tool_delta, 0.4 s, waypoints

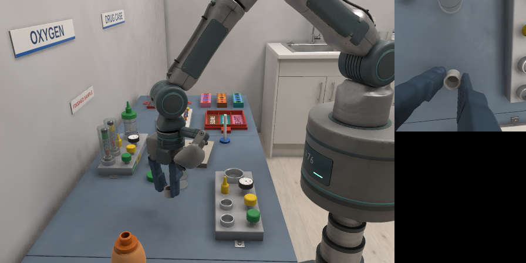R -71 470 706, 0 100 0, 89 0 -46, 25. Base. Camera 549, -1 40 92, 100 2 0

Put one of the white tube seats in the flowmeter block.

R502619493500501475497 B500500500
